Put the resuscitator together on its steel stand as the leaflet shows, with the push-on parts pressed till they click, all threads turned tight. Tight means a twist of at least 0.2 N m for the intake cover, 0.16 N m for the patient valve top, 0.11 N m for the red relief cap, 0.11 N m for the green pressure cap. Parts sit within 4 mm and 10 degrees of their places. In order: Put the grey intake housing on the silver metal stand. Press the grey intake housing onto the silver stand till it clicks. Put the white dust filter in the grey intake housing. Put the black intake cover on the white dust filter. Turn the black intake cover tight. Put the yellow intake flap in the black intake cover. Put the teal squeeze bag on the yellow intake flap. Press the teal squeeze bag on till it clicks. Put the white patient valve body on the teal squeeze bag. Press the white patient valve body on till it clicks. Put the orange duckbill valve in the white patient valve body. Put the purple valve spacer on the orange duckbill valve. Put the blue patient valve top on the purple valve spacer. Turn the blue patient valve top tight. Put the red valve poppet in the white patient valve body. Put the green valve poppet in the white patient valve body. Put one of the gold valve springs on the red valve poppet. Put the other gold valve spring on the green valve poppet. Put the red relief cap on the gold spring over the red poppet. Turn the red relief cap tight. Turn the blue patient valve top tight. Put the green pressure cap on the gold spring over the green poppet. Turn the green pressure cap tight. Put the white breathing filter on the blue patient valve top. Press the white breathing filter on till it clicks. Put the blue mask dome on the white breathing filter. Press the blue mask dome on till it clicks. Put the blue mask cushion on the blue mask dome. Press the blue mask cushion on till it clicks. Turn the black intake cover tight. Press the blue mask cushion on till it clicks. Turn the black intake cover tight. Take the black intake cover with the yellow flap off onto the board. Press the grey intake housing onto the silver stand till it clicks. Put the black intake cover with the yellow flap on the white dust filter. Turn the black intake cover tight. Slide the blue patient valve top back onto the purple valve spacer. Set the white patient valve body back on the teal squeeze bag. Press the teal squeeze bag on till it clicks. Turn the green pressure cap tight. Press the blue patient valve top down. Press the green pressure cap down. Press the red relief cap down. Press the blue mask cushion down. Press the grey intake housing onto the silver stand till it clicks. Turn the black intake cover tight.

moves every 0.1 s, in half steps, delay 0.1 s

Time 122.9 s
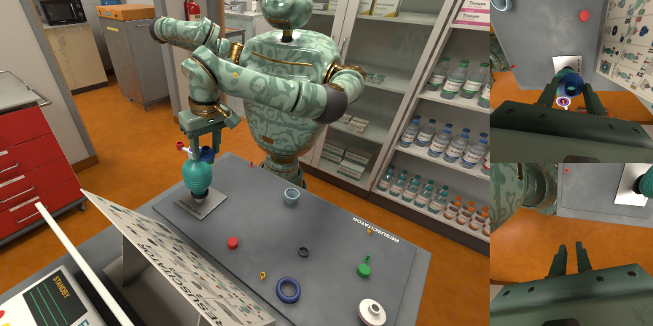C537 R473589465499600500467499406018e423540517 L476587385493599509419499441047e549554386

L445474579503502503500
L460506560503502503500
L476534536503502503500
L492544515
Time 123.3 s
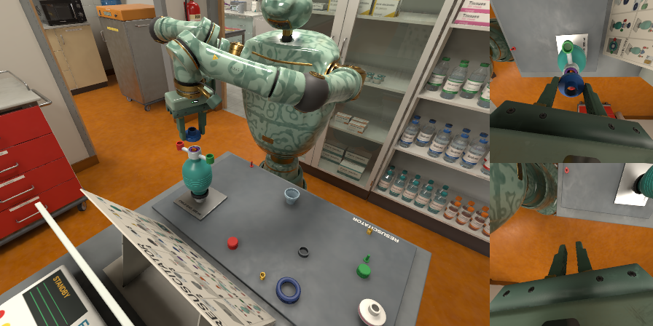C537 R473589465500600499467499406018e423540517 L467587398491599511418499442047e542553392

L498534504
L500516500
L501504501
hold
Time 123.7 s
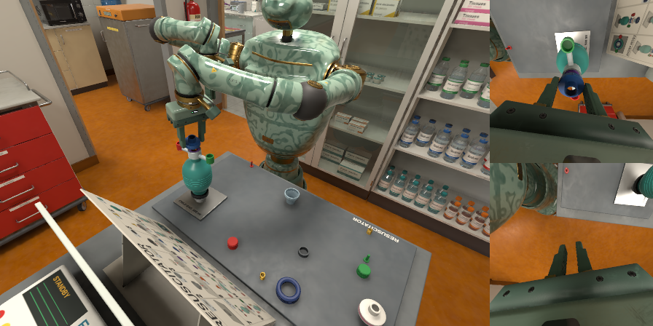C537 R473589465500600499467499406018e423540517 L467592399491599512418499442047e542556391

hold
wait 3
L506506495
L509512489
L507512490
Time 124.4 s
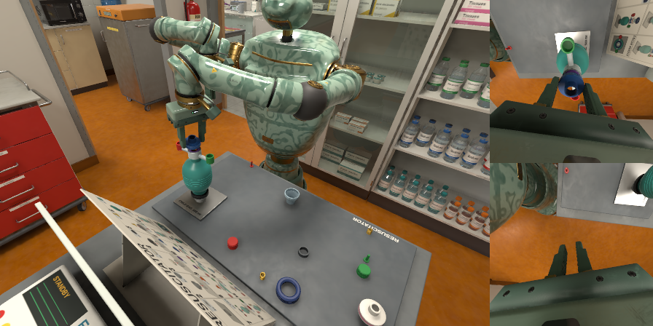C537 R473589465500600499467499406018e423540517 L467593398491599511418499442047e543557390

L504508496
L501506501
L500506503
hold
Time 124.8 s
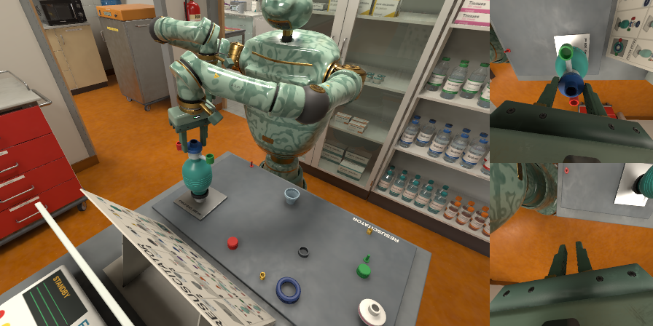C537 R473589465500600499467499406018e423540517 L468595397491599512418499442047e543559389

L500500503
hold
L500498503
hold
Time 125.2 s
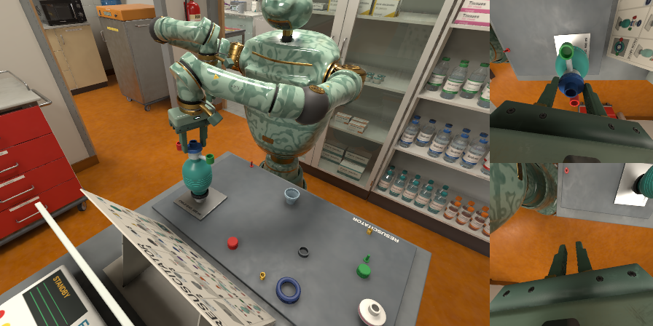C537 R473589465500600499467499406018e423540517 L468595397491599512418499442047e543559390

hold
hold
L500500500500500500510
L500500500500500500507
hold
